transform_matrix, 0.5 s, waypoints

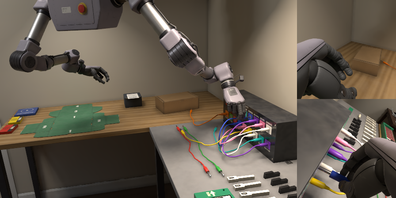R 192 -646 138, 6 -9 -99, -84 -54 0, 6, tips 15 39 122, 22 61 125, 5 59 124, -12 43 56, -28 40 51. L 258 131 253, 11 -66 -75, -97 8 -21, 22, tips 15 -28 124, 22 -65 125, 5 -66 125, -11 -40 66, -27 -38 59. Base. Camera -1009 -811 596, 85 44 -29, 44 -89 -6
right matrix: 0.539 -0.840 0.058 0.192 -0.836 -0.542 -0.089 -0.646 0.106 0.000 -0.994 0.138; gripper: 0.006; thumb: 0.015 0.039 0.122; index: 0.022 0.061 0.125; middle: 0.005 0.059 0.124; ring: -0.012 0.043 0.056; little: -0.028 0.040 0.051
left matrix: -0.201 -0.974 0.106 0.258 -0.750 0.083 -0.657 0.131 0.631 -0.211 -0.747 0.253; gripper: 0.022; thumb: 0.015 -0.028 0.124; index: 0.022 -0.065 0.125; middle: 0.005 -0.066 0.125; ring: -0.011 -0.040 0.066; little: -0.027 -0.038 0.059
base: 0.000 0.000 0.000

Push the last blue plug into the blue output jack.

right matrix: 0.541 -0.839 0.058 0.200 -0.834 -0.544 -0.089 -0.655 0.106 0.000 -0.994 0.139; gripper: 0.000; thumb: 0.020 0.066 0.108; index: 0.021 0.042 0.117; middle: 0.005 0.046 0.117; little: -0.027 0.039 0.051
left thumb: 0.014 -0.029 0.125; middle: 0.005 -0.067 0.125
